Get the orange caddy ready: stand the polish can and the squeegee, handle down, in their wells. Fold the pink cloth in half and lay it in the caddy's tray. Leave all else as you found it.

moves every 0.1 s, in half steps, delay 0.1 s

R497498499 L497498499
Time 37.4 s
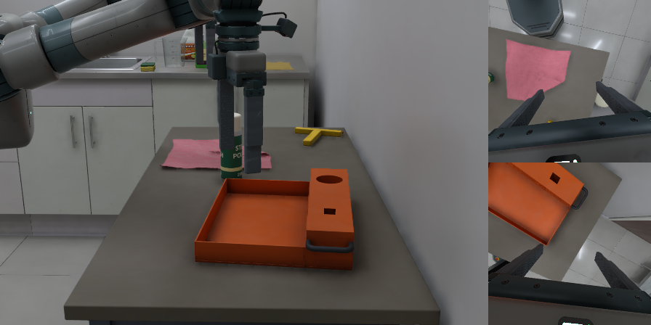C517 R497571485500600500530500405128e473511565 L470567722500600500470500596128e393513757

B502499496
B507496485
B515491469
B522486454
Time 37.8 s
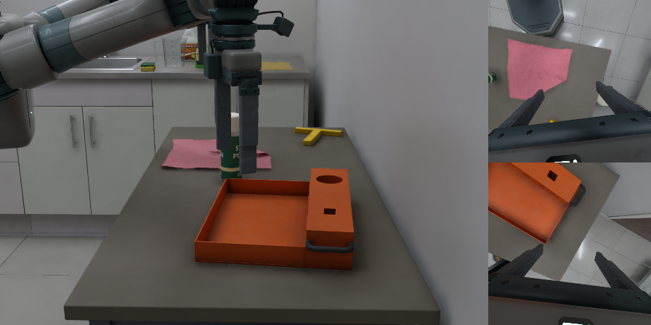C517 R495570481500600499527499404128e473511563 L474566719500600499473501596128e397513756

B528482442
B531479433
B534477426
B535477424
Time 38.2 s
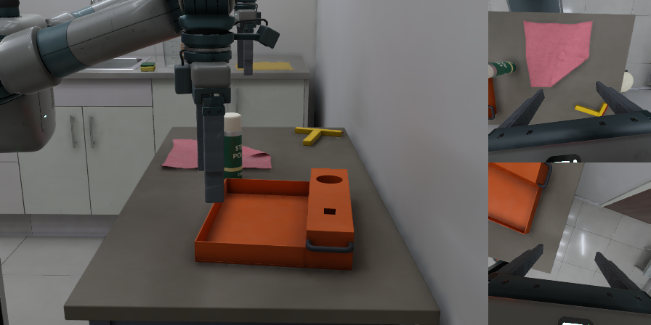C517 R485571451500600500510500401128e476511539 L505567689500600500490500599128e431513741

B534477425
B531479430
B528481439
B523486450
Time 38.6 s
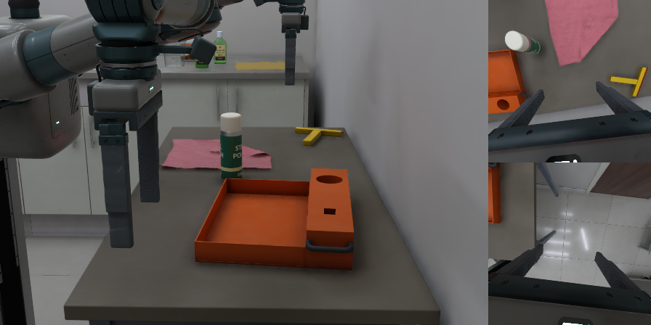C517 R464571418500600500490500401128e474511506 L533567647499600500510500599128e472513713

B516490464
B509495480
hold
hold
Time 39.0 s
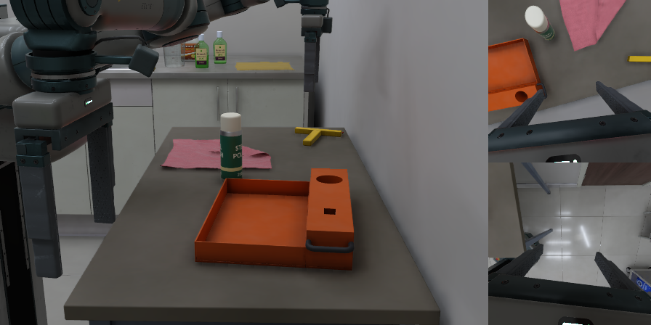C517 R453572406500600500481500402128e470511489 L542567627500600501519500598128e491513695

hold
hold
hold
hold
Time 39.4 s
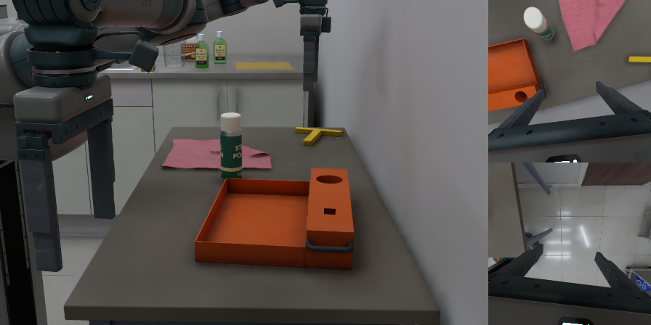C517 R453571407500600500481500402128e470511489 L542567628500600500519500598128e491513695

hold
hold
L473500499500504500462
R498498501 L448504494500510500500
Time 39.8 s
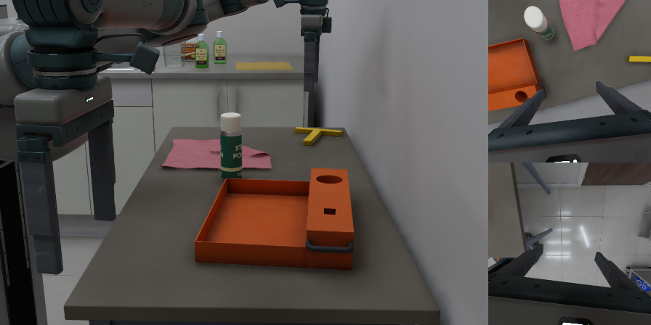C517 R453571406500600500481500402128e470511489 L542567628500600500519500598124e491513695

L412506487500518500500
L385508483500524500500
L365510482500528500500e478498536
L355510481500530500500e477496534
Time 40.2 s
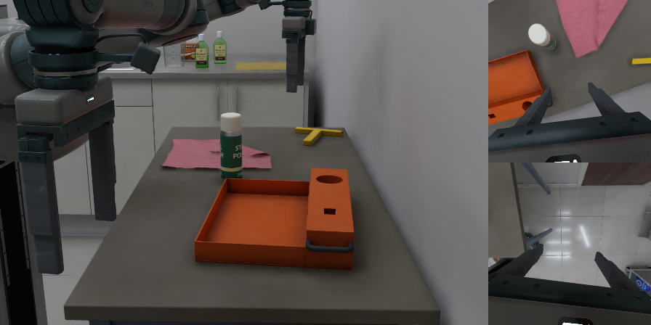C517 R453571406500600500481500402128e470511489 L529568626500600500528500596090e489513699

L350512480498530501500e480494528
L350514480499530503500e484496520
L354516480499530503500e491496511
L364522480499528503500e494496506
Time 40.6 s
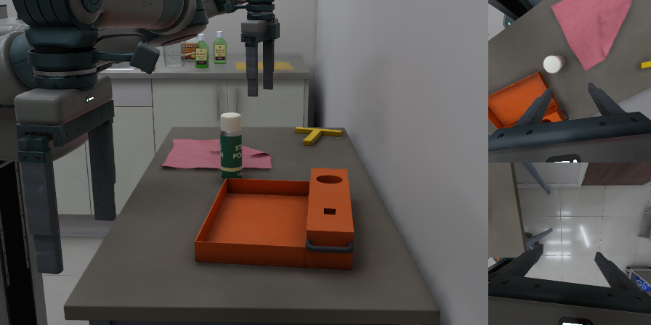C517 R453571406500600500481500402128e470511489 L507570623501600500543499590090e485512704

L397532487499520503500e501506502
L434540491499512503500
L467534498
hold
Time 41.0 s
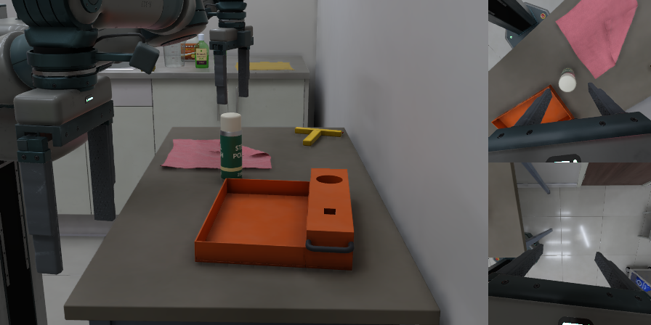C517 R453571406500600500481500402128e470511489 L492575621501600500552499585090e484512705

L493510500
L496502501
hold
hold
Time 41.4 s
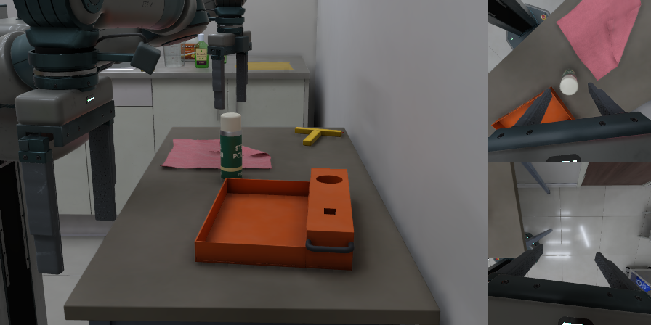C517 R453571406500600500481500402128e470511489 L491577621500600500552500585090e485513705

hold
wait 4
L497516499
L497538499499502498500
L497568499
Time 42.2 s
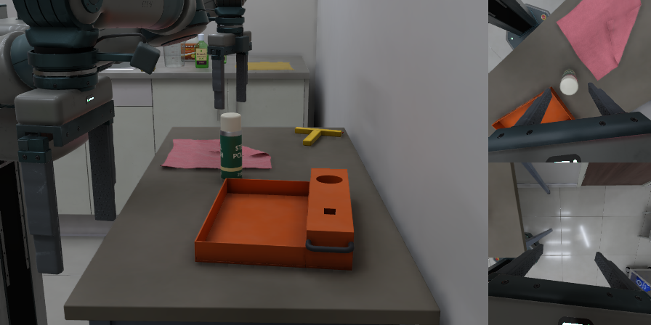C517 R453571406500600500481500402128e470511489 L491577621500600500552500585090e485514705

L500588500
L498598501
L498600501
L497586499e514544496
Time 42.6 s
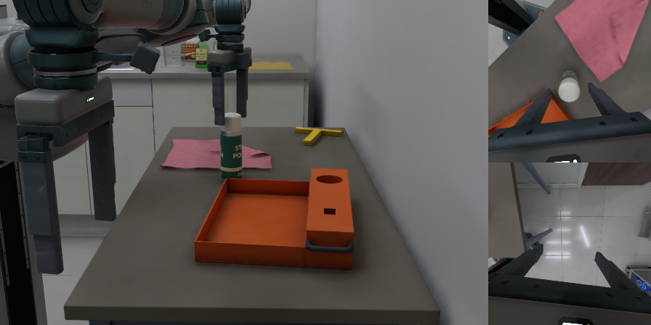C517 R453571406500600500481500402128e470511489 L492589621500600500553500585090e487520705

L497568499
L497542499
hold
hold
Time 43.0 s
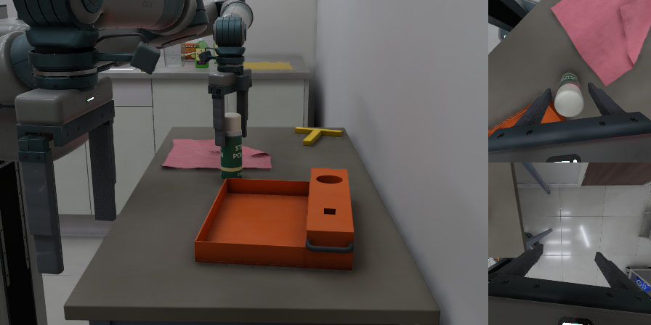C517 R453571406500600500481500402128e470511489 L492601620500600500553500585090e489526705

L498502501500500500460
L498500501500500500460
L498498501500500500460
L498498501500500500460
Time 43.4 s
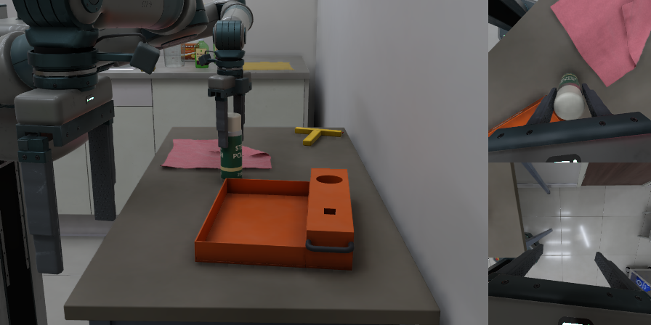C517 R453571406500600500481500402128e470511489 L491602620500600500553500585054e489527705

L498498501500500500490
L498498501500500500490
L498498501500500500490
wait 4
L498476501
L502454496
L527436475
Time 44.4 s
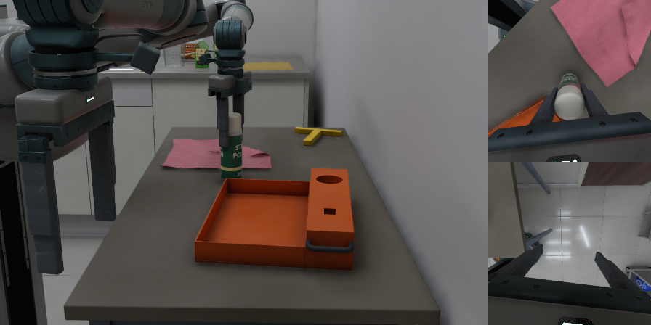C517 R453571406500600500481500402128e470511489 L492601621500600500553500585054e489527705

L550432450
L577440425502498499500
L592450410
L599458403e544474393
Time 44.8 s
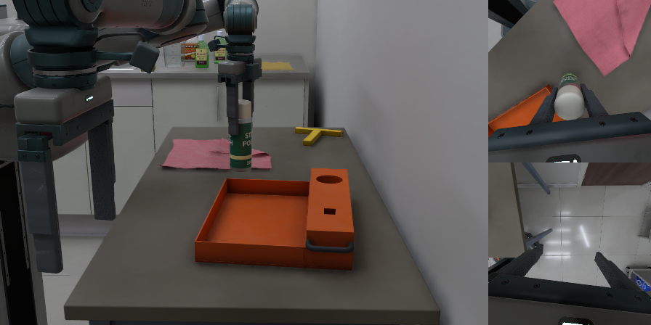C517 R453571406500600500481500402128e470511489 L499591613499600500553500585054e491522699

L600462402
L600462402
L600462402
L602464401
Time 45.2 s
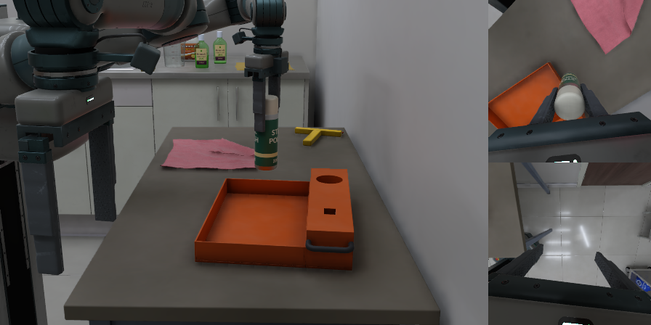C517 R453571406500600500481500402128e470511489 L515586598499600501552500585054e498518683

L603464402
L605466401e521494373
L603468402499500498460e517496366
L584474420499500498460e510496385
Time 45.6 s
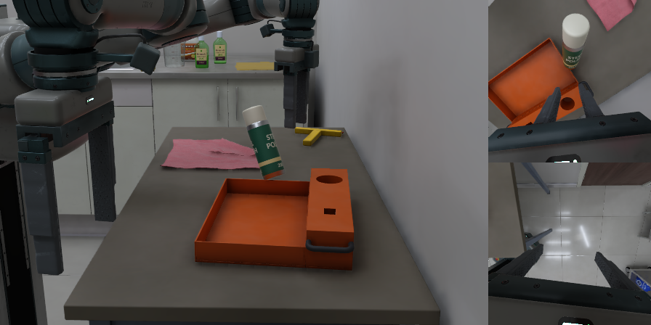C517 R453571406500600500481500402128e470511489 L531580583499600501552500585044e502517665

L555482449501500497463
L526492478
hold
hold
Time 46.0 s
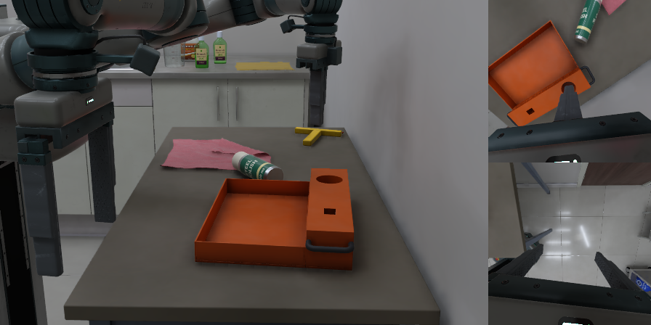C517 R453571406500600500481500402128e470511489 L539578574499600501552499585000e503516651

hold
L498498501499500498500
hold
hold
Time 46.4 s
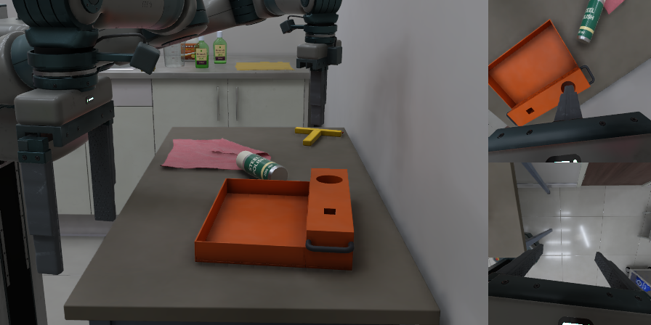C517 R453571406500600500481500402128e470511489 L540578574500600501552499585000e503516650

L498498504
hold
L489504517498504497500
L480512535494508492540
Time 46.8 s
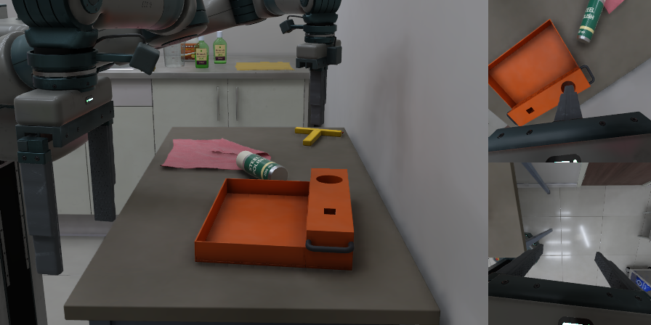C517 R453571406500600500481500402128e470511489 L540578574501600501552499585000e503516651

L467522563489512483540
L454532586483518478540
L443538603481522474540
L437540612478524474539
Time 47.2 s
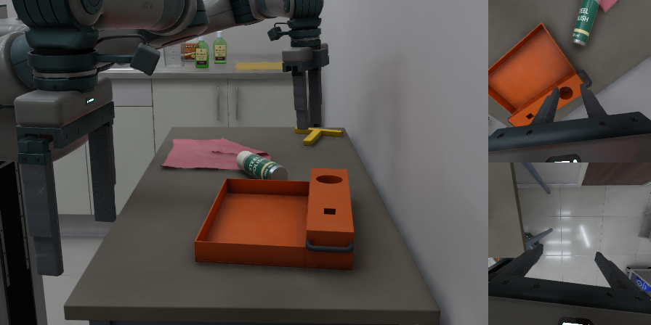C517 R453571406500600500481500402128e470511489 L535581583509599495558499582065e502517664

L435542611477524472500e446544685
L433542612475524473500e431552685
L433542612473526474500e414556685
L430542612474526476500e400566682
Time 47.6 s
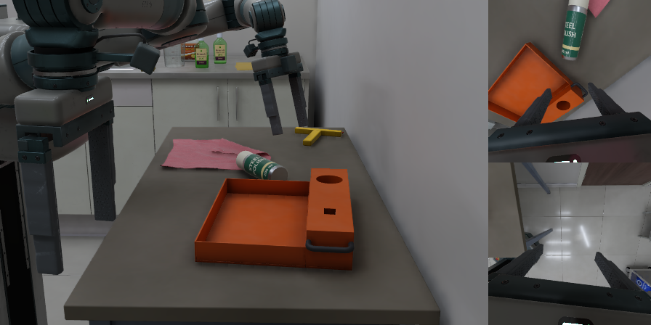C517 R453571406500600500481500402128e470511489 L526588600522596481568499574090e495523692

L430542612473526477500
L428540613473526477500
L430540612473526477500
L430538612471524478500
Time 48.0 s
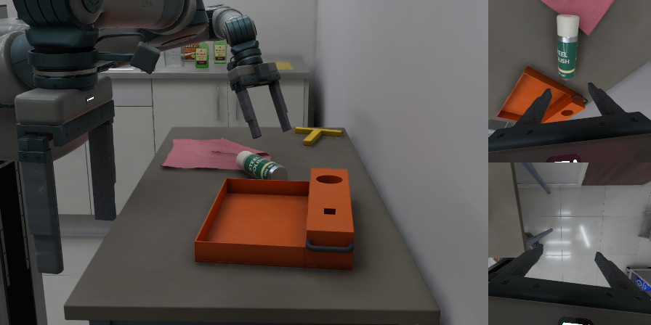C517 R453571406500600500481500402128e470511489 L516595617530588464577500564090e478533720

L431540606472524480500
L434542599472522483500
L451546571478518486500
L472548538486512490500
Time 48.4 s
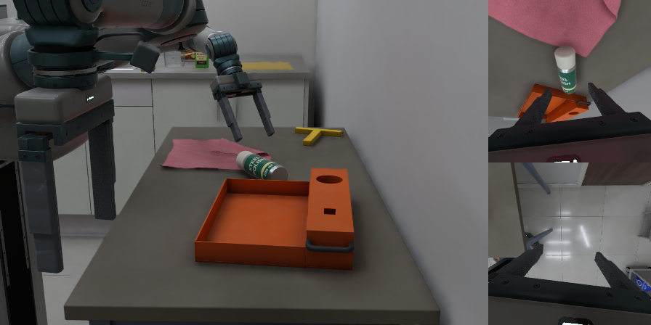C517 R453571407500600500481500402128e470511489 L506601633533578447585500553090e450544743

L491538511
hold
hold
hold
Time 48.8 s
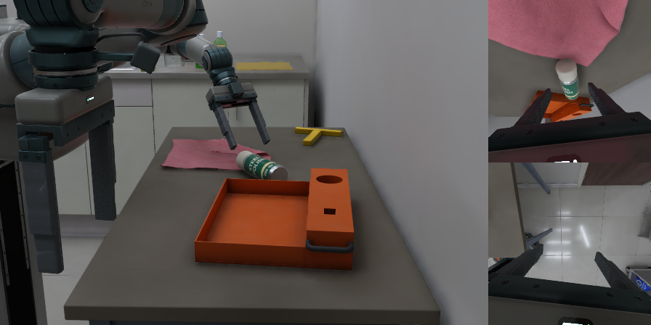C517 R453571406500600500481500402128e470511489 L504607636533574442587500550090e440547748

hold
hold
L503516493498498501500
L509536484
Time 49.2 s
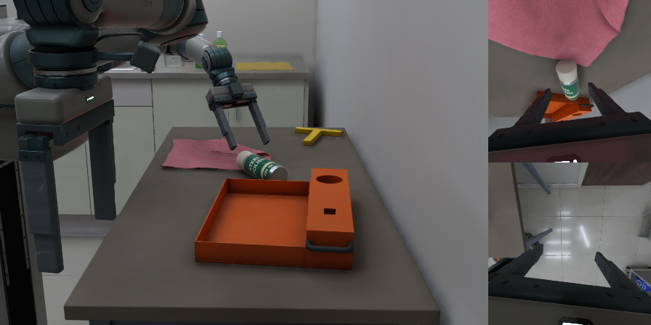C517 R453571407500600500481500402128e470511489 L504607636534574442587500550090e440547748

L514558474
L518572466
L517570467
L513558472e548518475
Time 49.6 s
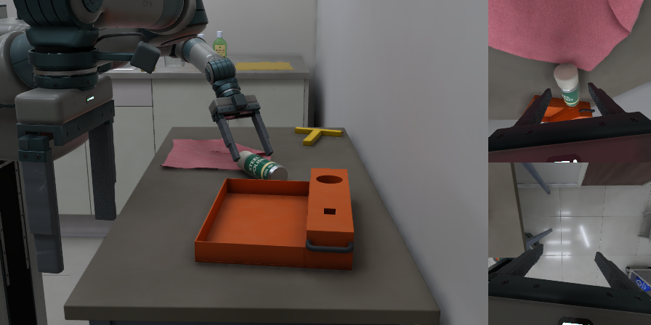C517 R453571407500600500481500402128e470511489 L507616632533574442586501551090e444549746

L508536483e532510483
Le521500488
hold
L499500498500500500460
